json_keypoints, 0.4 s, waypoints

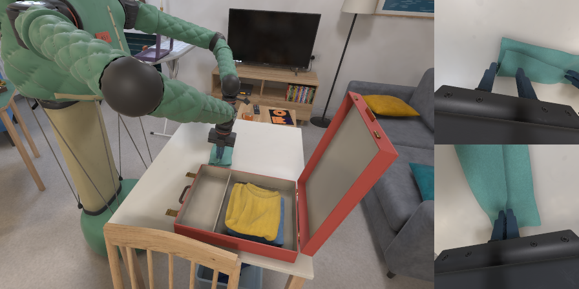R 651 -93 27, -8 0 -100, 100 3 -8, 3. L 644 100 66, 1 -13 -99, 6 -99 13, 38. Base. Camera 815 -924 668, -17 81 -57, 97 23 3
{"right": {"points": [660.8, -92.3, 146.6, 639.7, -92.9, 27.9, 662.5, -92.3, 26.1]}, "left": {"points": [643.8, 114.7, 184.7, 646.3, 71.2, 69.3, 642.5, 128.2, 62.0]}, "base": [0.0, 0.0, 0.000]}

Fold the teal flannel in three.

{"right": {"points": [702.1, -90.6, 145.0, 651.8, -92.3, 35.4, 674.5, -91.7, 27.6]}, "left": {"points": [644.0, 114.6, 184.5, 646.5, 71.1, 69.1, 642.7, 128.1, 61.9]}}
